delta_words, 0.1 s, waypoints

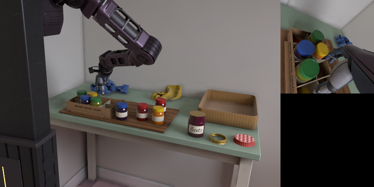R -183 385 1235, 2 100 2, -40 -2 92, 65, tips 13 0 105, 20 78 105, 6 78 106, -9 34 51, -19 33 46. Base. Camera 1315, 1 30 95, 100 -3 0

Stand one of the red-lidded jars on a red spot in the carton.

R right 60 up 10 tipleft 1 close 1t500501500i500500500m500501500r500500503l500500500 B500500500
